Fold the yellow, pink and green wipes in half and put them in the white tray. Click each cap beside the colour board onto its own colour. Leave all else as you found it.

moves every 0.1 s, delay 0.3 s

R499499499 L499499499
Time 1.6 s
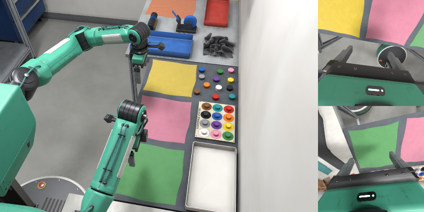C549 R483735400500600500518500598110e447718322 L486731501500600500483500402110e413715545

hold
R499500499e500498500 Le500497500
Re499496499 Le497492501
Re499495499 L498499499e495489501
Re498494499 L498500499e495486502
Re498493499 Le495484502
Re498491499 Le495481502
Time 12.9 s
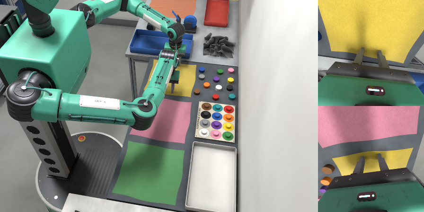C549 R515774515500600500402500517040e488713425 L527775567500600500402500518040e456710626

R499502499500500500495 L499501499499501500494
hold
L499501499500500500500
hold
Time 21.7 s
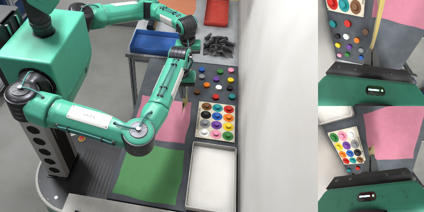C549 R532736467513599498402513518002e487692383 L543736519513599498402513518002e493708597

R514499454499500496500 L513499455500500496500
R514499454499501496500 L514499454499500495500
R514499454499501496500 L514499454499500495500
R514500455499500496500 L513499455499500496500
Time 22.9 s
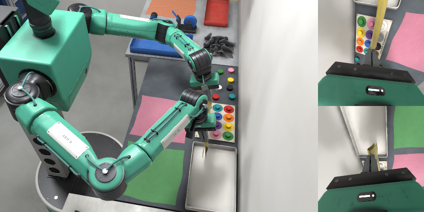C549 R550737408529596495406530517002e465691346 L561737461528596495406529517002e513708544

R511500466499500497500 L510500466499500496500
R510500468499500497500 L510500468499500496500e499492468
R509500470499500497500 L509500470499500496500
R508500472499500497500 L508499472499500497500
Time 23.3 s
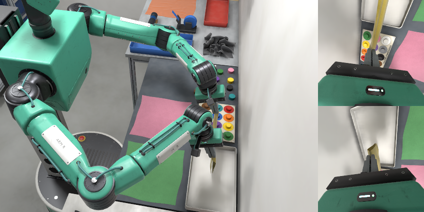C549 R555737395533594494407534517002e461692342 L565737446532594494407533517002e514707533

R508500474499500497500 L507499474499500497500
R507500476499500497500 L507500476499500497500
R506499479500500497500 L506501479499500497500
R505499481e498499498 L505500482
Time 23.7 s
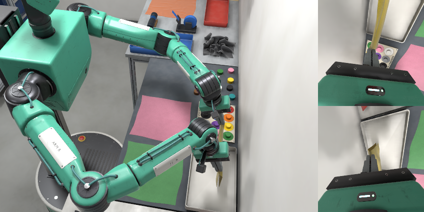C549 R559738381537593493409537516002e457692339 L569738433537593494409537517002e513704520

R505499484499500498500e499498499 L504499484499500498500
R504499487499501498500 L504499486499500498500
R503499489 L503499489
R502499492500500499500 L502499492
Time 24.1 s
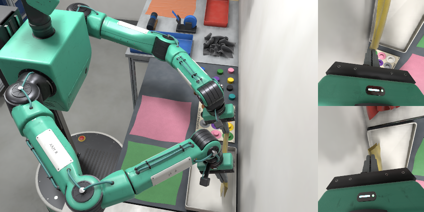C549 R562738371540592493410540516002e454693337 L573739423539592493410540516002e511702510

R501499496 L500499496500500499500
hold
R499498501
hold
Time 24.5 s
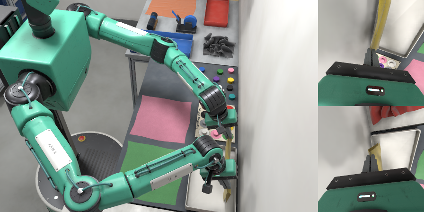C549 R564739366541591493411542516002e454693336 L574739418541591493410541516002e509700504

hold
hold
R499498502 L499498502
R499498503 L499498503
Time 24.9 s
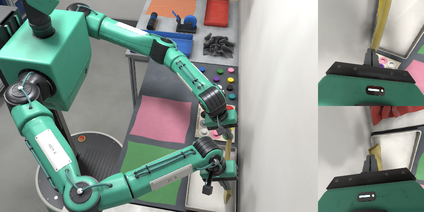C549 R564739365542591493411542516002e453693336 L574739417541591493411542516002e509700503

hold
hold
hold
R501500501500500499500 L500501501499500498500
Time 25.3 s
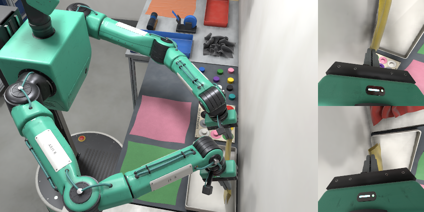C549 R564739366542591493411542516002e453693336 L574739418541591493411542516002e509700504

R502502500499500497500 L502502500499500497500
R504505500499500497500 L504505500499500497500
R504507499499500497500 L505506498499500497500
R505508498500500497500 L505508498500500497500
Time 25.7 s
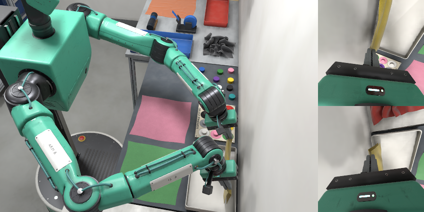C549 R565739366543590492412544516002e453693336 L575740418543590492412544516002e509701504

R505509498500500496500 L505509498500500497500
R504509499499500496500 L503509499499500497500
R502508500499500497500 L502509500499500497500
R499507501499500498500 L499508502499500497500
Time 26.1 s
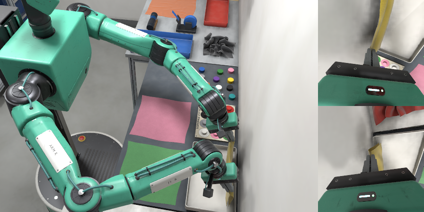C549 R567742365546588492413547516002e453695336 L577743417546588492413547516002e509702503

R496507501 L496507502
R492507502500500499500 L492506502
R490506503 L490506503500500499500
R489506503500500499500 L488507503
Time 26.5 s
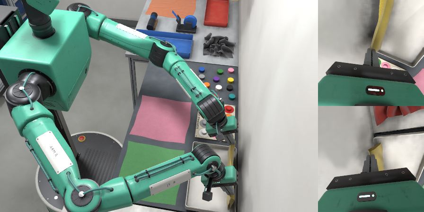C549 R567746364549586491415550515002e453697336 L578747416550586491415550515002e508705504

R488507503 L488508503
R488508503500500499500 L489508503500500499500
R489508503500500498500 L489509503500500498500
R488509503499500498500 L488510504499500498500e501506507
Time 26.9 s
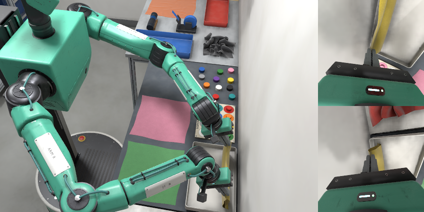C549 R563750365550586491416551516002e449699333 L573751417550586491415551515002e508709507

R487511504499500498500 L487511504499500498500e500507508
R486512504500500498500 L486511504
R486512503500500498500 L486512504500500498500
R485513503500500498500 L485513503
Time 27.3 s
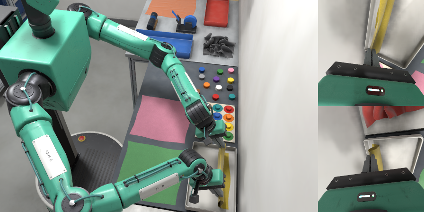C549 R559754366552585490417553515002e446700332 L569754418553584491417554515002e509711510

R486512503499499498500 L485513503500500498500
R485512503499500498500e492503496 L485513504499500498500
R486512504500500498500 L486513504499500498500
R487511504500500498500 L487511504
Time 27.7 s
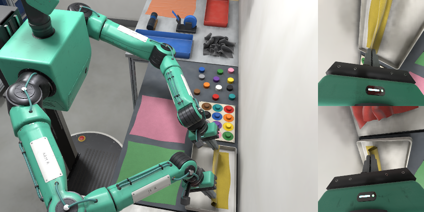C549 R553760367555583490418555515002e441703330 L564760419555583490418555515002e508715513

R487511503 L487511503500500498500
R488510503499500498500 L488510502
R490508503 L490509502499500498500
R491507502500500498500 L492507503499500498500
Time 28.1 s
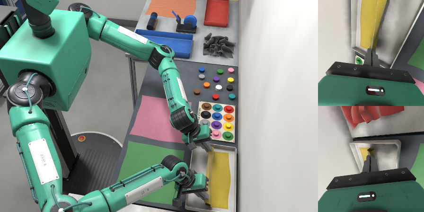C549 R548765368557582490420558515002e437704328 L558765420557582490419557515002e507720516

R493506502500500498500 L493506503500500498500
R495504501499500498500 L495503502500500498500
R497502502499500498500 L496502501500500498500
R498500502
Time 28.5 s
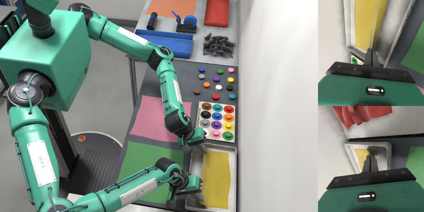C549 R544769369559580490421560515002e434706326 L554770421559580489421560514002e506723518

hold
hold
hold
hold
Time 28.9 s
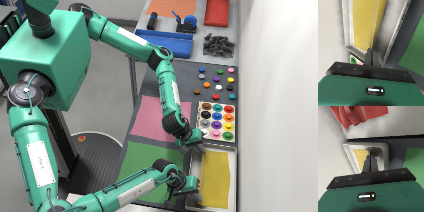C549 R543770369560579489422561514002e432707326 L553771421561579490422561514002e506724518

R499499501500500500510 L499499501499500500510
R499499501500500500508 L499499501499500500508
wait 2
R499498500500500499508 L499499501500500500508
hold
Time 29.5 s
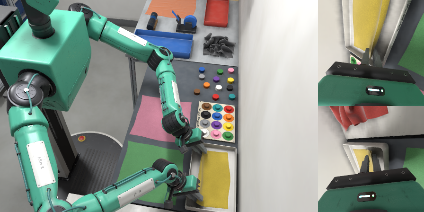C549 R543770369560579489422561514010e432707326 L553771421560579489422561514010e506724518

R499499501
hold
hold
hold
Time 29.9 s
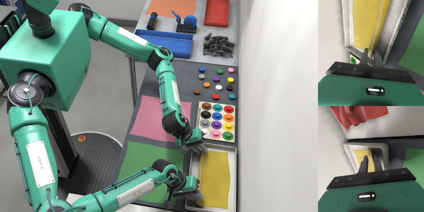C549 R543770369561579489423562514018e432707326 L553771421560579489422561514018e506724518

R498496501 L498496501
R495492502 L495492502
R492487502 L492488503
R490484503 L490485503
R489483503 L489483503
R488483503 L488482503
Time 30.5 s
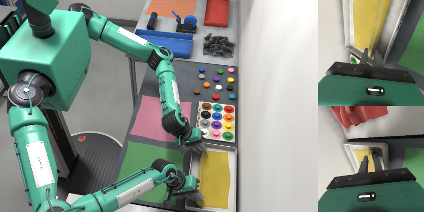C549 R542769369561579489423562514018e431706325 L552769421560579489422561514018e506724519

R489484502 L489484503
R491486503 L491487503
R494490503 L494491503
R497495501
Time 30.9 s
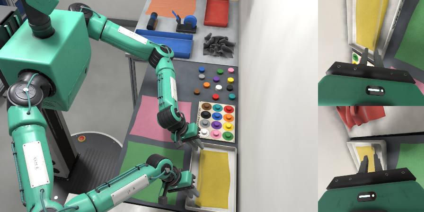C549 R538763370561579489423562514018e428704324 L548763422560579489422561514018e507722520

R498498501
R499499501
hold
R497498505500500501503 L497498504500500500503
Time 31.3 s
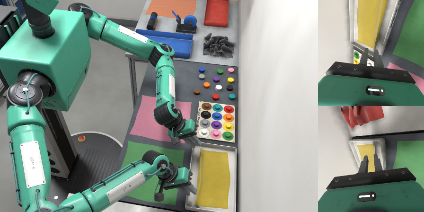C549 R535759370561579489423562514018e426703323 L546759422560579489422561514018e508721521

R493497511500500503500 L493497511501500502500e502498508
R489496518500500504506 L489497518501500504503e503498514
R487496524501500505500 L487496524501500505500
R484496529501500507503e514497505 L484496529501500507503
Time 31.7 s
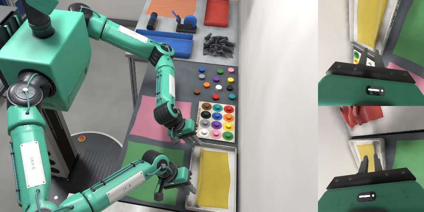C549 R535759371560579489422561514021e426703323 L545759423560579489422561514021e508721521

R482496532501500508500 L482497532501500508500
R480497536502500509503 L481497536502500509500
R480498538502500509500 L480499539502500509500
R479499540502500510503 L480499541502500510506
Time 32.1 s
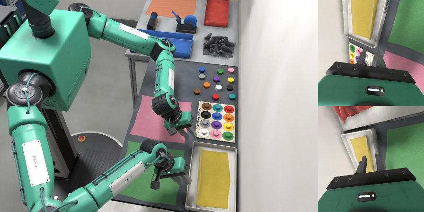C549 R528757383552585490416553515027e432702325 L538758435552585490416553515027e509722532

R478500543502500511500 L479501543502500511500
R479502544501500511500 L479502544502500511500
R480503544501500511500 L480504545502500511500
R480505545502500511506e530506522 L482505545502500511505
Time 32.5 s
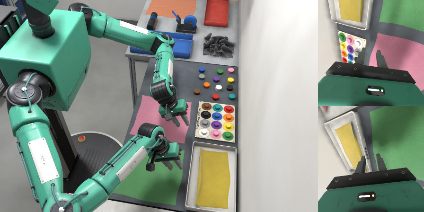C549 R520757397541591493411542517033e438703328 L531757449541591492411542516033e508723543

R481506544502500511500e529507523 L482507544503500511500
R483508542502500511500e528509525 L483508543503500511503
R484508541502500510500e526510526 L485509541502500511500
R486509538502500510505 L487509538502499510503
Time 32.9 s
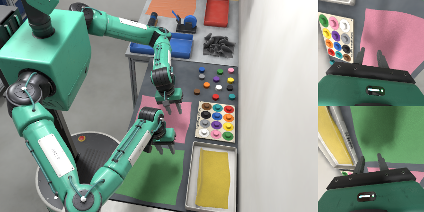C549 R512759416526596495405527518039e450705336 L524759468527596495405527518038e505725559

R487510535502500509500 L488509536502499509500
R489510532502500508503 L489509532502500509503
R491509528501500507500 L491509528501500508500
R492507524501500506503 L493508523501500506503
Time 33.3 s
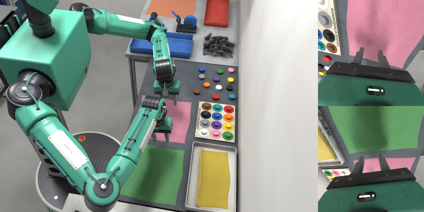C549 R507763432512599498402512518044e461709347 L518763484513599498402513518044e500726574

R494506519501500505500 L495507519501500505500
R496506512501500503500 L496505512
R498506505 L498505505501500502500
R498506500 L498506501
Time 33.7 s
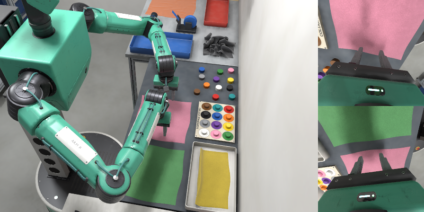C549 R503767443502600499402502518050e468714356 L515767496502600499402503518050e495726584

R499508499 L499508499500500500500
R499510500 L499510500
R499510500 L499510500
R499509500 L499509500
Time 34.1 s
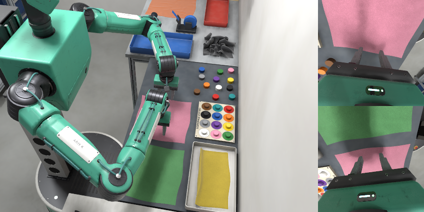C549 R503770446500600500402500518050e469716359 L514770498500600500402499518050e493726587

R500507499 L499507499
R499504500 L499504499
R499501500
L500500500
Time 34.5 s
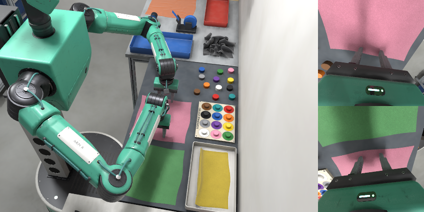C549 R503774446500600500402500518050e468718359 L514774498500600500402500518050e492728587

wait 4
L500499499
hold
hold
L499500499
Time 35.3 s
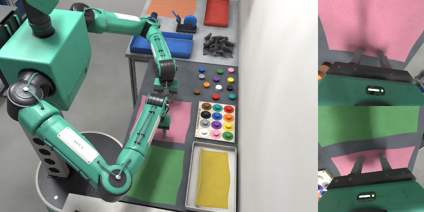C549 R503774446500600500402500518050e468718359 L514775498500600500402500518050e491728587

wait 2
L499500499
L499501498
L499502498
L499502498
hold
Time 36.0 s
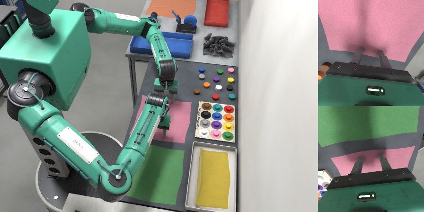C549 R503774446500600500402500518050e468718359 L514775498500600500402500518050e492728587

R499501500500500500495 L499502498500500500494
hold
hold
hold
R499501499500500500494 L499503499499500500495
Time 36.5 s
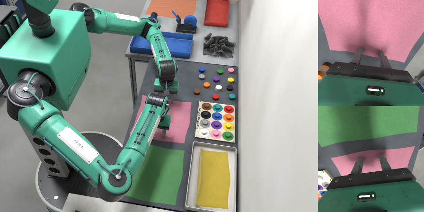C549 R503775446500600500402500518045e468718359 L514775497500600501402500518044e492729586

hold
R500501500500500500495 L499502499500500500495
hold
hold
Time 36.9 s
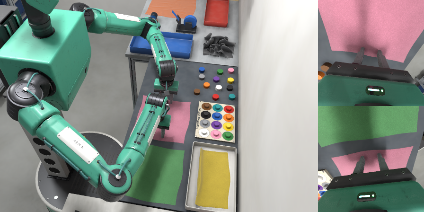C549 R503775446500600500402500518040e468718359 L514775497500600500402500518040e492729586

R499501499501500499495 L499502499499500500494
hold
R499501499500500500500
hold
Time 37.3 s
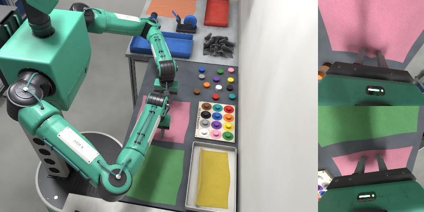C549 R503774446500600500402500518030e468718359 L514775497500600500402500518030e492729586

R499501500500500500495 L499503500500500500495
hold
hold
hold
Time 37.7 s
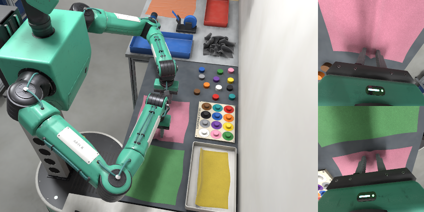C549 R503775446500600500402500518025e468718359 L514775497500600500402500518025e492729586

R499501499500500500494 L499502500500500500494
hold
hold
hold
R499501500500500500495 L499503500500500500495
